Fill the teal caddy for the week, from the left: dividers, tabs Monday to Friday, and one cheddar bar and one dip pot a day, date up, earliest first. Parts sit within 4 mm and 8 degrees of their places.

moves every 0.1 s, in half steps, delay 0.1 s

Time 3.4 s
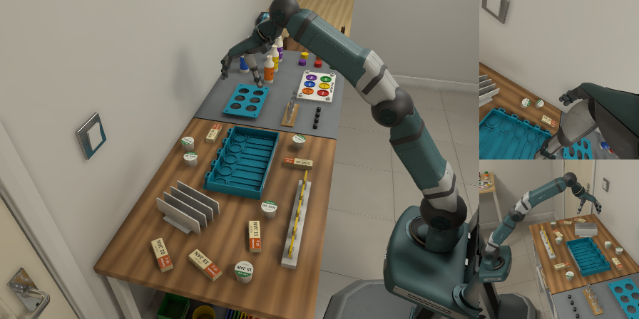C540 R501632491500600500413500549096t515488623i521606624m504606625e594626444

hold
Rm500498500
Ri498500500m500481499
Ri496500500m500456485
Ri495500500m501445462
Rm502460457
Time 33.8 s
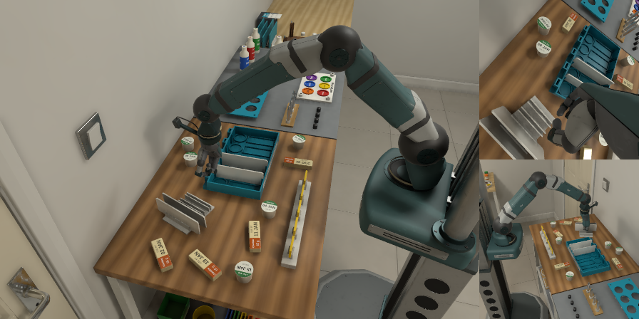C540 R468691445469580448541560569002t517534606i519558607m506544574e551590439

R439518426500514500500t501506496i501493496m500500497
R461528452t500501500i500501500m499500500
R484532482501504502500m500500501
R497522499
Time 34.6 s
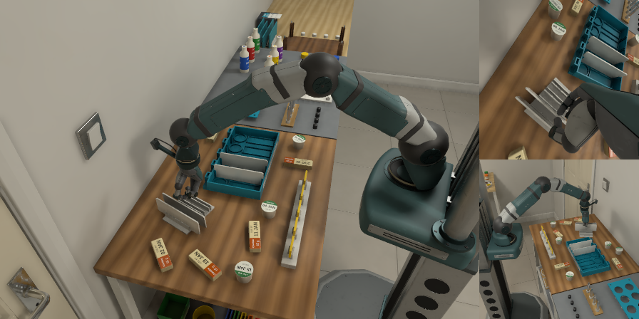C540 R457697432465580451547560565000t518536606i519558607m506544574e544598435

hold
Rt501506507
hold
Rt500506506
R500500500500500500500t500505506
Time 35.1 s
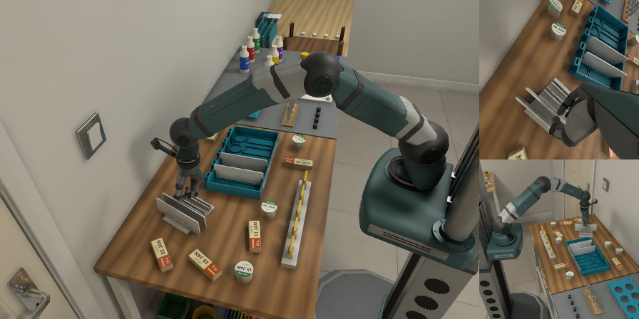C540 R457697432465580451547560565000t518541613i519558607m506544574e544598435

Rt499502505
Rt499500505
Rt499498504
Rt499498503
Rt499497502
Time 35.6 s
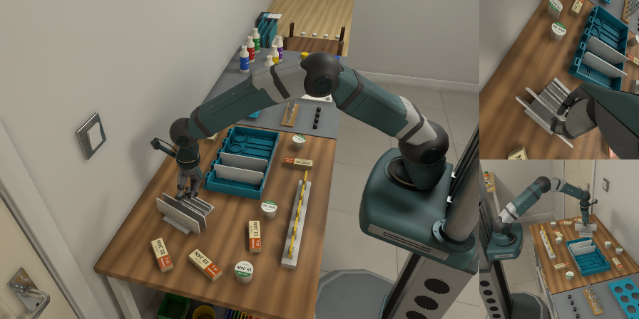C540 R457697432465580451547560565000t517539623i519558607m506544574e544598435

Rt500498502
Rt500498502
hold
Rt500498501
R501510502
R501520502t499499501
R501528502t499499500
R498528501
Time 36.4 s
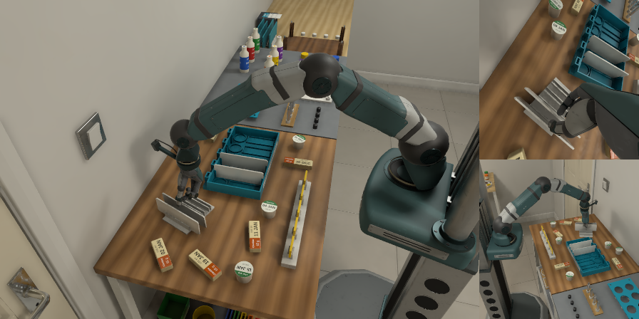C540 R457700432465580451547560565000t516537624i519558607m506544574e543600435

R500526500t500499500
R499522498
hold
R500504500
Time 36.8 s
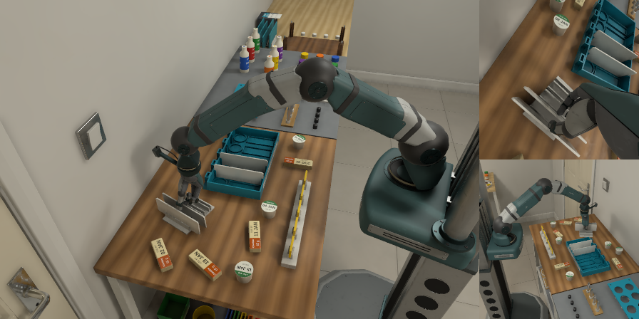C540 R457705432465580451547560565000t516536624i519558607m506544574e542602435

hold
hold
Rt501485501
Rt500492501
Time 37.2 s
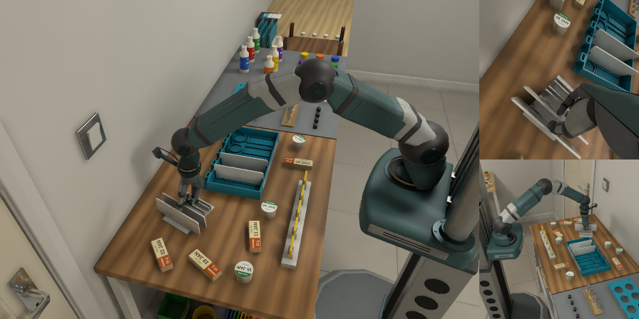C540 R457705432465580451547560565000t516536624i519558607m506544574e542602435

Rt501515497
Rt501524494
Rt502523493
Rt502511496
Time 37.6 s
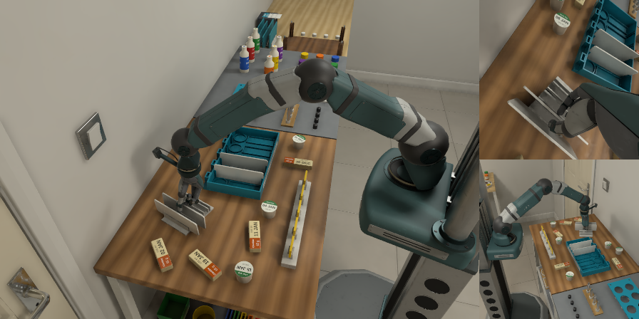C540 R457705432465580451547560565000t517546621i519559607m506544574e542602435

Rt502511495
Rt502511495
hold
Rt502511495
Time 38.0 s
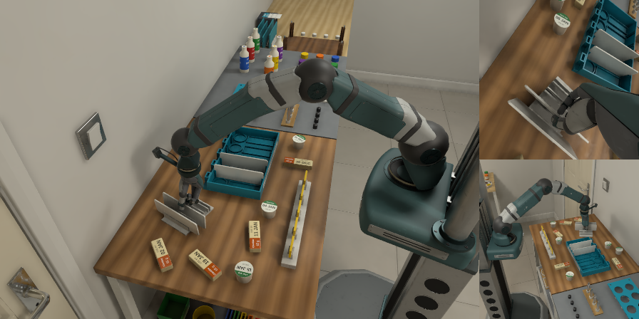C540 R457705432465580451547560565000t517548621i518560607m506544574e542602435

hold
Rt502510496
R500500500
R500488500
R501472502
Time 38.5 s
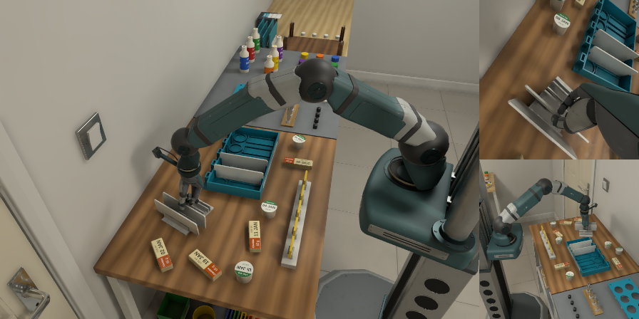C540 R457704432465580451547560565000t517549621i518561608m506544574e542602435

R501450502
R501434502
R501422502
R504418507500498500500
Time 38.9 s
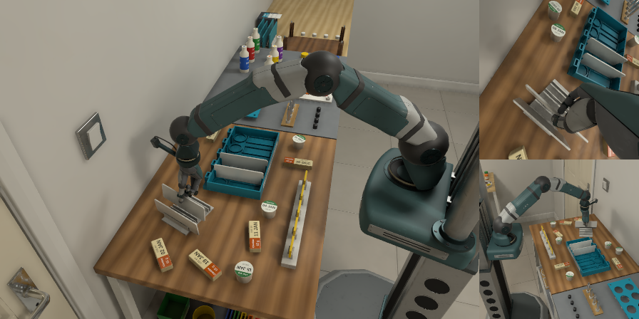C540 R457692433465580451547560565000t517549621i518561608m506544574e546596435

R520432530500494500500
R541454556500492500500
R554476578500490500500
R562490587500488500500
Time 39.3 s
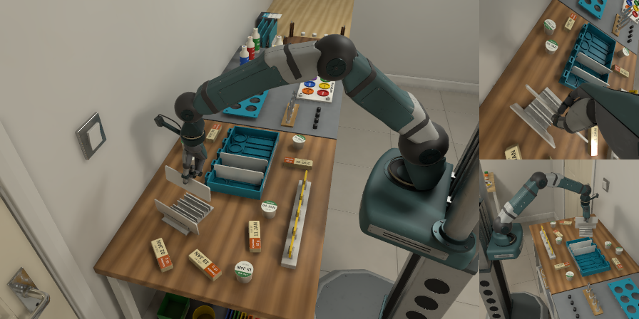C540 R464681442467580450543560567000t517549621i518561608m506544574e553587439

R564498591500486500500
R564500591499486498500
R564500591499486498500
R564502591500486500500
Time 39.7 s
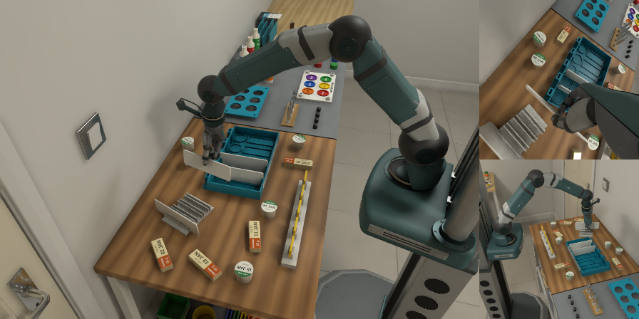C540 R477681461473580446537560571000t517549621i518561608m506544574e561581447

R564500591500488500500
R563500589500488500500
R563500589500486500500
R564500591500486500500
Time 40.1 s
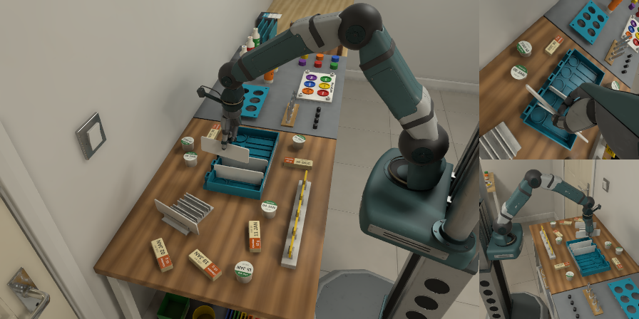C540 R490681480477580444529560574000t517549621i518561608m506544574e567578454

R564500591499488498500
R563502589500488500500
R553518576500488500500
R542534559500490500500
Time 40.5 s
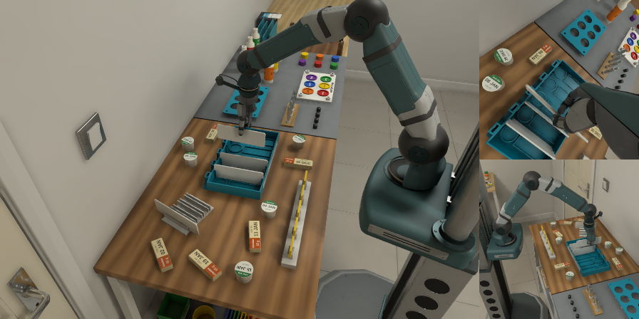C540 R503683497483580442523560577000t517549621i518561608m506544574e572578462

R523542535
R509538513
R501522502
hold
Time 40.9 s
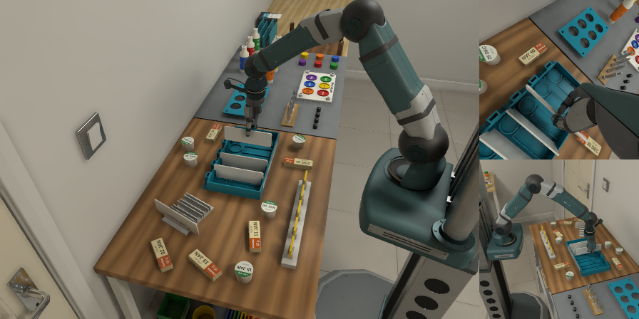C540 R506690502484580442521560577000t517549621i518561608m506544574e571580466

hold
hold
R503512496504500503500
R504524495505498506500
R505528497505498506500
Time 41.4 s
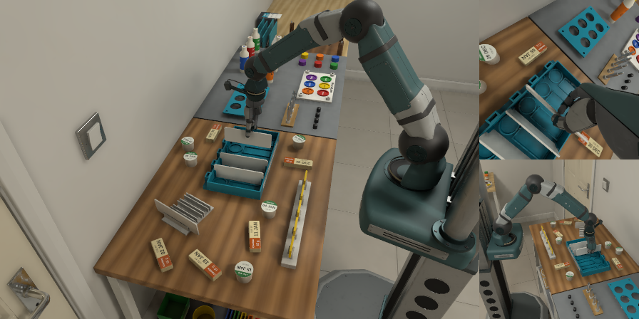C540 R507692502483580443520560578000t517549621i518561608m506544574e571580465

R502524499
R502518499501500502500
R504514498
R504510500499500498500
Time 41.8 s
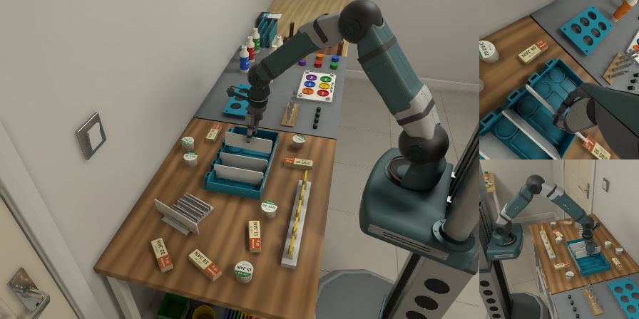C540 R507696502482581444518559579000t517549621i518561608m506544574e570581466

R501510502497500495500
R498512501495500494500
R496516500495500494500
R497520499
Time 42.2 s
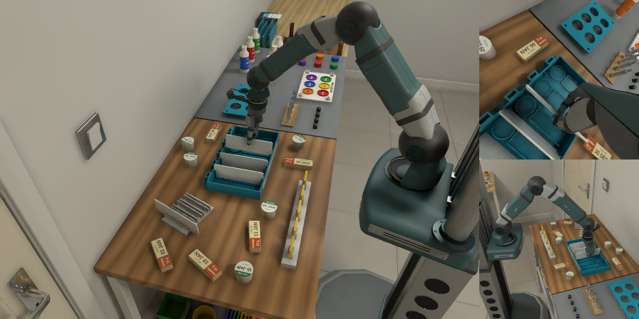C540 R507699502484580442520560577000t517549621i518561608m506544574e568584468

R500524500
R500524500
R500522500
R499514498
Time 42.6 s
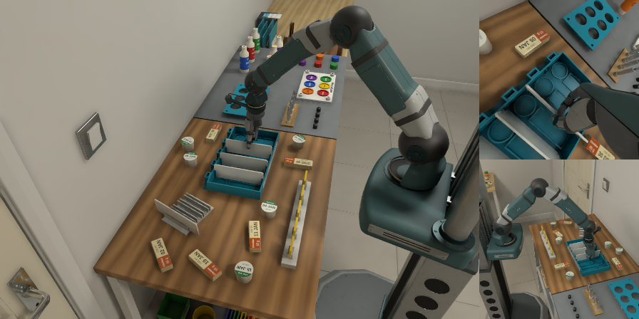C540 R507703501485580441521560577000t517549621i518561608m506544574e566586469

hold
R500500500
hold
Rt507491504i500499500
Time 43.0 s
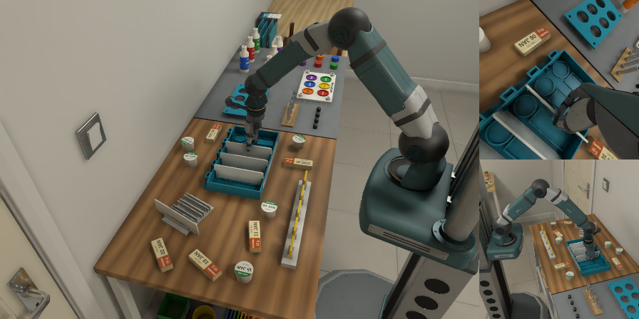C540 R507705501485580442521560577000t517549621i518561608m506544574e566586469

Rt506470507
Rt506468506
Rt500484503i500501500
Rt495508499
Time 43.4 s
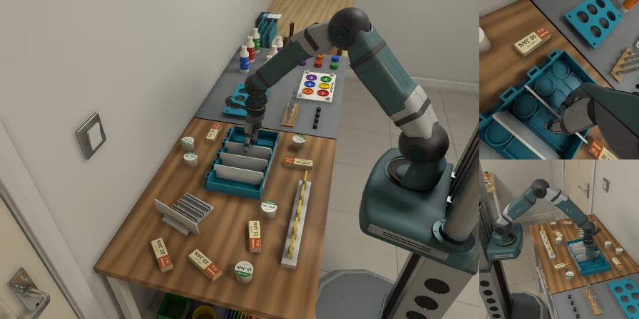C540 R507705501485580442521560577015t524522628i518560608m506544574e566586469

Rt493514498
Rt495512498
Rt498509497
Rt499507498
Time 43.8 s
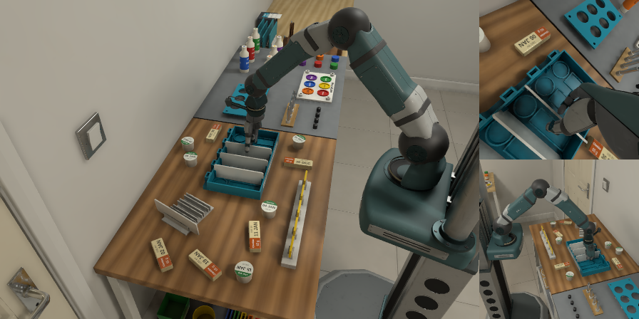C540 R507705501485580442521560577003t517535626i518561608m506544574e566586469

hold
hold
R500484500t500490500i500497500
R500466500t501484496
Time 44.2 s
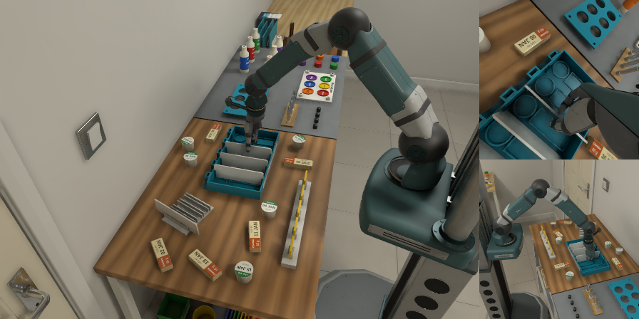C540 R507704501485580441521560577000t516540624i518561608m506544574e566586469

R495444496t500480488
R486432482500502500500t499483483
R467446454500506500500t499489487
R449472425500510500500t500500493
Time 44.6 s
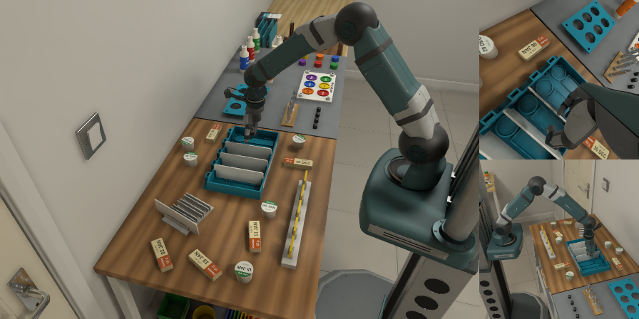C540 R505693499484580442521560577017t517519611i518559608m507544574e569581464

R437492411500512500500t500507498
R434498408500514500500t501512499
R436500409500514500500t501513499
R435500407500512500500t501508500i500499500
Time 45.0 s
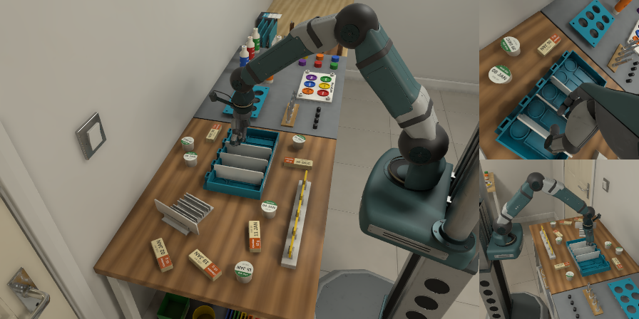C540 R492691481479580444528560575009t517527607i518559608m507544574e564581455

R434500408500512500500t500501498i501495498m500500499
R434500408500512500500t500499500i500499500m500500501
R436500409500512500500t500502500i500501500m500500501
R436500409500512500500
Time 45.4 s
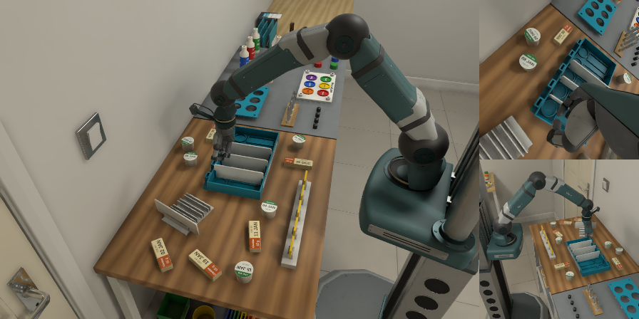C540 R478691462474580446535560572003t517531606i519556607m507544574e557585447

R436500409500514500500i500501500
R434500408501514502500t501504497i501495497m500500498
R435500407501512502500t500502500i500500501m499500500
R436502409500512500500t500502499i500499500m500500499
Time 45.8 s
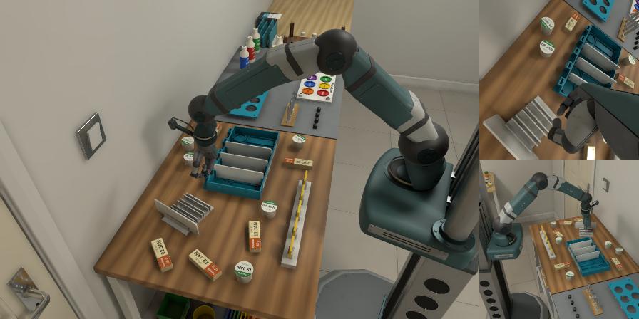C540 R465691443469580448541560568000t518536605i519555606m507544574e549591439

R439508414500512500500t499500501i499503501m500500501
R447518424501510502500t500500501
R466528452501506502500
R485532481i500501501
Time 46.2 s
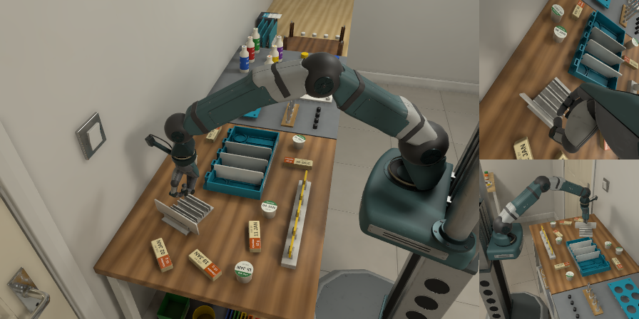C540 R453693426466580451547560565000t518536606i518558607m506544574e542601432

R496522497
hold
hold
hold
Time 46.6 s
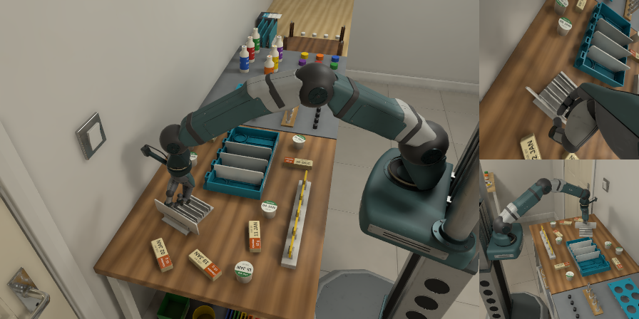C540 R452697425465580451547560565000t518536606i519558608m506544574e541603431

hold
hold
R501500502500502500500t501506507
hold
R500500500500500500500t500506506
